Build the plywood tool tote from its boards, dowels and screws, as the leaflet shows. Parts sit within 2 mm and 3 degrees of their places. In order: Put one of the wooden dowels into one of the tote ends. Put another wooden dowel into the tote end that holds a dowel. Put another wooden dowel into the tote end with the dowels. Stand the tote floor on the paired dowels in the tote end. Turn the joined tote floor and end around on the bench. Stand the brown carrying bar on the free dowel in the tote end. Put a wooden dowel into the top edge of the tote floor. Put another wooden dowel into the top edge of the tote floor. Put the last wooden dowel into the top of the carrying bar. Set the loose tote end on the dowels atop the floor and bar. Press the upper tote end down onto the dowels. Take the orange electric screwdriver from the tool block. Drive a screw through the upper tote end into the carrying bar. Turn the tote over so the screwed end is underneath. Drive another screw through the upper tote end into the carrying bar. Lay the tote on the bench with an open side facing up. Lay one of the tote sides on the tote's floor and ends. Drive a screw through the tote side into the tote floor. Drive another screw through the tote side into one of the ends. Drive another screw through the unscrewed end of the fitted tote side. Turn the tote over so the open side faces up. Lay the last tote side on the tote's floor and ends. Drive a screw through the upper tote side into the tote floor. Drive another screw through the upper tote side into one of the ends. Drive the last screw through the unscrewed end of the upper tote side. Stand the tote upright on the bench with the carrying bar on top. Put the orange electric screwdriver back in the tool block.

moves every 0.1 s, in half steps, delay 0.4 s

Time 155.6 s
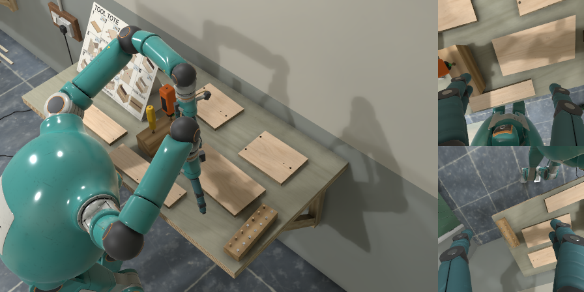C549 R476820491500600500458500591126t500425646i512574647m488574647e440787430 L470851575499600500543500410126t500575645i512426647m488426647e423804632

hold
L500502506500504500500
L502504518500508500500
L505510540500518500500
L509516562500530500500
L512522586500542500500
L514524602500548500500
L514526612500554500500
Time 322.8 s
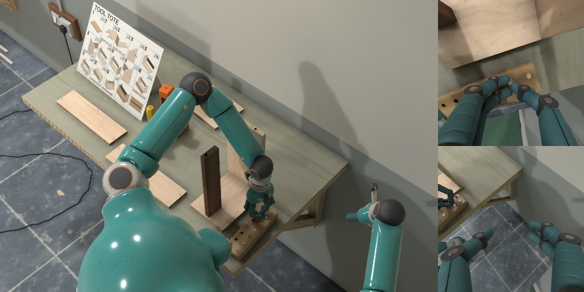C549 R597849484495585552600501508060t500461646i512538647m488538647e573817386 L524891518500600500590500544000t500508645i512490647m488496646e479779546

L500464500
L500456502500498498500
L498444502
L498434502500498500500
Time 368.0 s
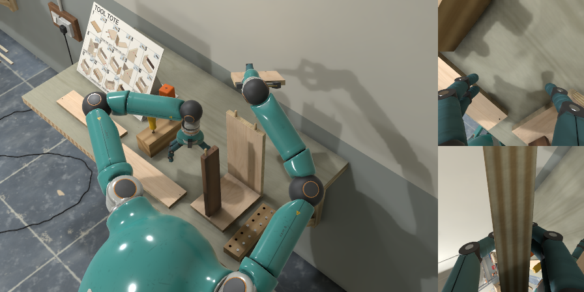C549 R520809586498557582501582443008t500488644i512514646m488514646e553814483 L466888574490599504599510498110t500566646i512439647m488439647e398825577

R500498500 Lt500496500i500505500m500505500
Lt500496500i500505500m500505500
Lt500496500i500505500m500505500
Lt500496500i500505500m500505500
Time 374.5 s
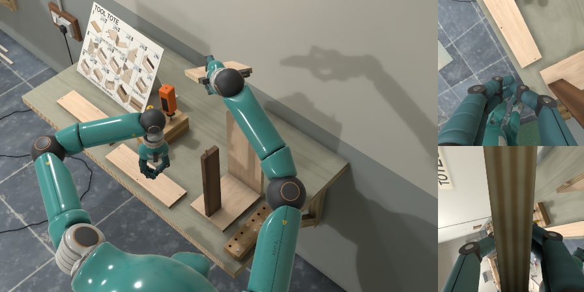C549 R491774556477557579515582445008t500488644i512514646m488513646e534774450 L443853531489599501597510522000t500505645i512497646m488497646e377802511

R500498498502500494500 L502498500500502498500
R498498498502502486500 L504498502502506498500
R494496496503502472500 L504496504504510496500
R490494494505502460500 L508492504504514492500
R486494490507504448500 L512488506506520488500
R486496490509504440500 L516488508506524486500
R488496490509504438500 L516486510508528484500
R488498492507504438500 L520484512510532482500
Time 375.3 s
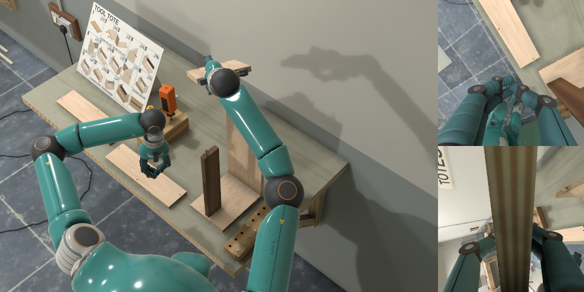C549 R491774556487559580526580446008t500488644i512514646m488513646e530770450 L444852531492600503598507517000t500505645i512497646m488497646e377802510

R488496492507506438500 L522484514510534480500
R490498490507506440500 L520484514510534480500
R492502488503504440500 L520484514510534480500
R496508486497506438500 L522482514512534480500
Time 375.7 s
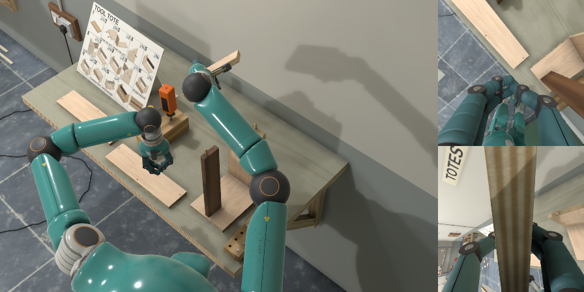C549 R489773554514554583557564448008t500488644i512514646m488513646e521765449 L448850533504600508600496498000t500505645i512497646m488497646e374801509

R500514484489508440500 L518480516512532480500
R502518482485510442500 L516476518514530480500
R504522482481512442500 L516476520516528478500
R506524480479512442500 L516476520518528478500
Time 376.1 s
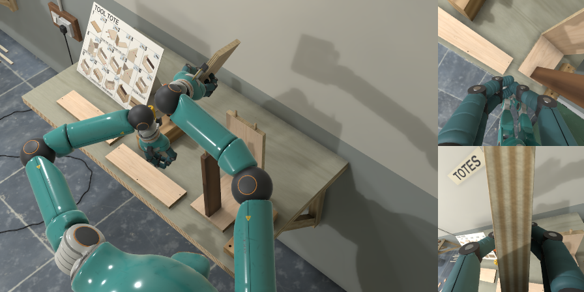C549 R488773552539541583577534447008t500488644i512514646m488513646e511763448 L453846536522597511594482472000t500505645i512497646m488497646e370801507

R506526480479512442500 L516474522520528478500
R508524480479512442500 L514472524520526478500
R510528478477508444500 L512470524520526478500
R511532476473504447500 L514470524521526476500
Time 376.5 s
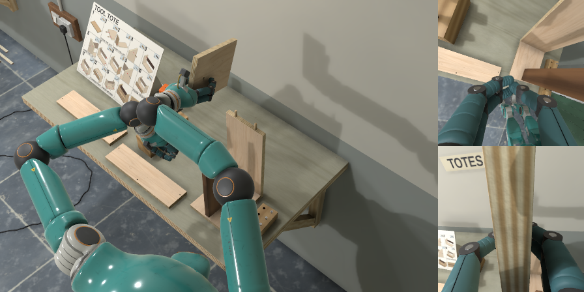C549 R489777548561529574579491439008t500488644i512513646m488513646e500765449 L457841541540591515582472450000t500505645i512497646m488497646e366802504

R517538474469498449500 L514470524521526476500
R519542472465496451500 L513470526524524478500
R523542470463494455500 L511470528524522478500
R523544470459492455500 L509470528526520477500
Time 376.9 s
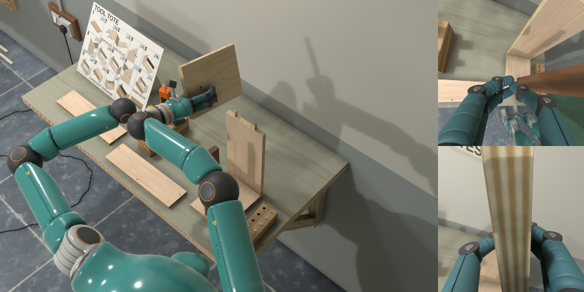C549 R490782543574513566562450440008t500488644i512513646m488513646e496767449 L461835546557580517565469431000t500505645i512497646m488497646e362803502

R523544470459492455500 L507468528528520477500
R521546470459492455500 L507466530530518477500
R521544472463494457500 L507466530530518477500e502522502
R519544476467494463500 L507466530530516479500
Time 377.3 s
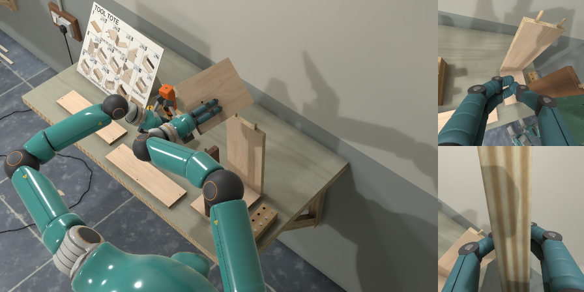C549 R495791537575504567540417460008t500488645i512513646m488513646e501764448 L464828552573566518546472416000t500505645i512497646m488497646e360806501

R514544482477496472500 L507470528526514481500
R508542488486498482500 L505474526524514482500
R504538494492500492500 L504478522520512486500
R500532498 L504482516516508488500
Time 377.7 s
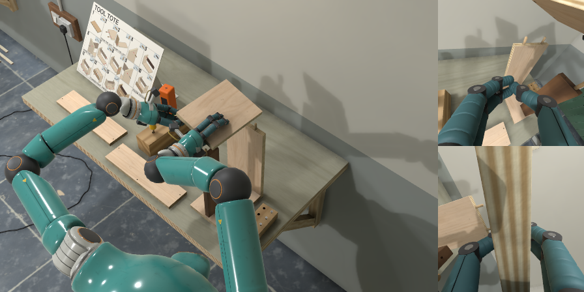C549 R499801531571500570511401489008t500488645i512513646m488513646e503761446 L466820558585548520531485406000t500505645i512497646m488497646e360811501

R500522500 L502488510510506492500
R500512500 L500494506506504496500
R500504500
hold
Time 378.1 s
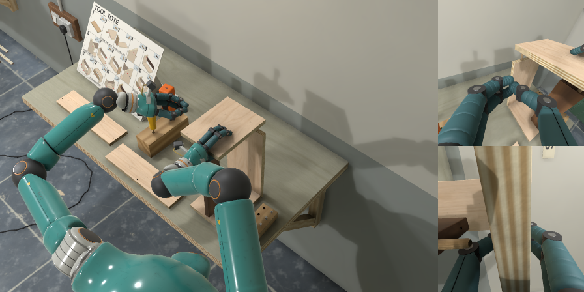C549 R501810529570500571500400500008t500488645i512513646m488513646e502764448 L467815563592535518520497402000t500505645i512497646m488497646e363818503

hold
hold
hold
hold
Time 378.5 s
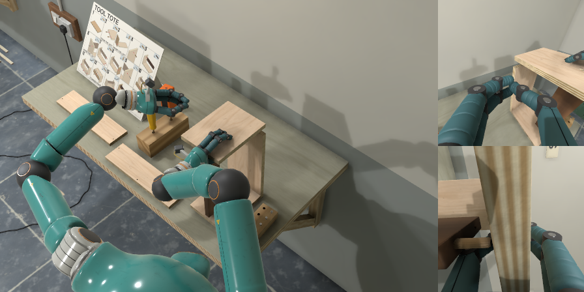C549 R501813529570500571500400500008t500488645i512513646m488513646e502765449 L467813565593531517518500402000t500505645i512497646m488497646e364819503

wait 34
Rt500531482i500470482
hold
hold
hold
hold
hold
hold
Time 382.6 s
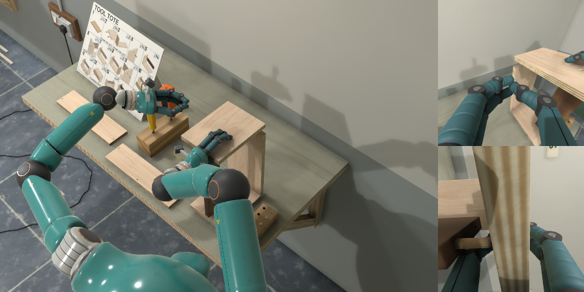C549 R501813529570500571500400500008t500487645i512512646m488513646e502765449 L467813564593531517518500402000t500505645i512497646m488497646e364819503

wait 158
Ri500471483m500472485
hold
hold
hold
hold
hold
hold
hold
hold
hold
hold
hold
hold
hold
hold
hold
R500500500502500500500
R502500502504500500500
R502500502506500500500
R502500502506500500500
R502500502504500500500
R502500502504500500500
hold
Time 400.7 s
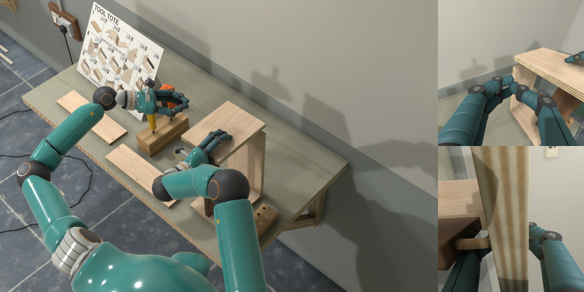C549 R501813529570499571500400498008t500487645i512512646m488513646e502766449 L467813564593531517518500402000t500505645i512497646m488497646e364819503

hold
hold
hold
hold
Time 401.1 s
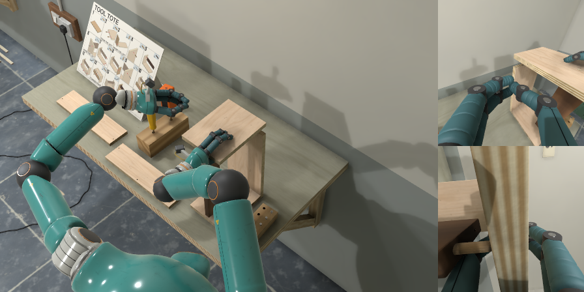C549 R501813530570497571500400495008t500487645i512512646m488513646e501766449 L467813564593531517518500402000t500505645i512497646m488497646e364819503

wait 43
R502500500500502500500
R502502500
R500506500
R500506498
R500506498
R500508500
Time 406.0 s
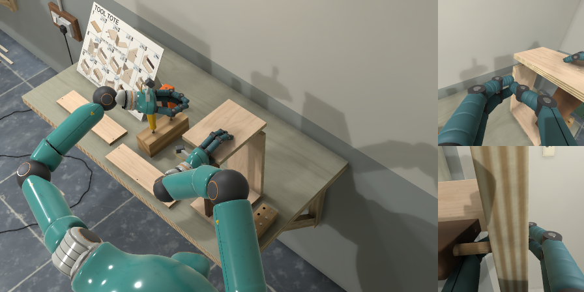C549 R501813530571497571500400496008t500487645i512512646m488513646e501767450 L467813564593531517518500402000t500505645i512497646m488497646e364819503

R500508500
R500506500
R500506500
R500506500
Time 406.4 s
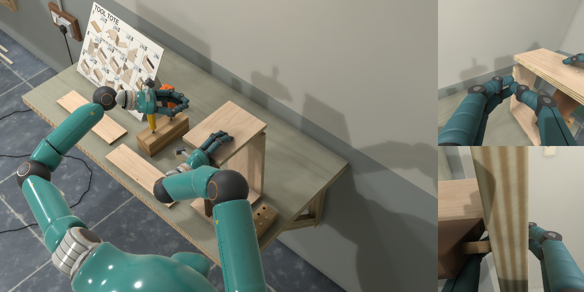C549 R501815529571497571500400496008t500487645i512512646m488513646e501768450 L467813564593531517518500402000t500505645i512497646m488497646e364819503

hold
hold
hold
hold
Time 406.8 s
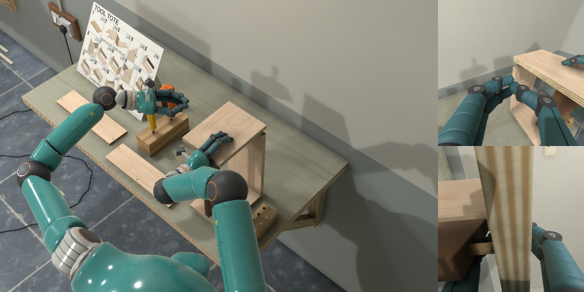C549 R501815530571496571499400495008t500488645i512513646m488513646e501768450 L467813564593531517518500402000t500505645i512497646m488497646e364819503

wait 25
R500500500500500500500
hold
hold
hold
hold
hold
R500500500
hold
hold
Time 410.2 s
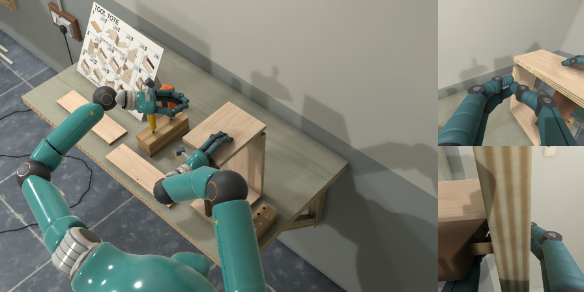C549 R501815530571496571499400495009t500487645i512513646m488513646e501768450 L467813564593531517518500402000t500505645i512497646m488497646e364819503

Rt500521489i500480490m500480491
R500504500t500505498i500495498m500495498
R502506498t500499500i500501500m500501500
Rt500498500i500502500m500502500
R502504500498500502500t500497500i500502500m500502500
Rt500494500i500504499m500504499
R500502500t500487500i500513499m500513499
Rt500488500i500514499m500514499
Ri500509500m500508500
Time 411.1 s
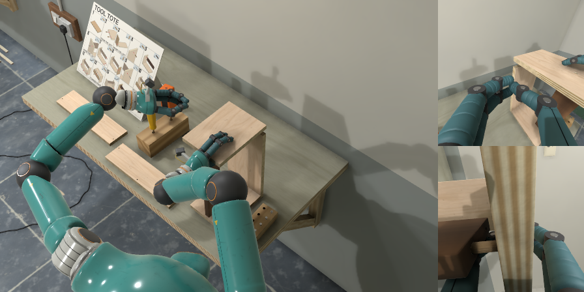C549 R501816529571497571500400496015t500485645i512517647m488517647e501768450 L467813564593531517518500402000t500505645i512497646m488497646e364819503

Ri500502501m500502501
Rm500499501
Rt500499501
hold
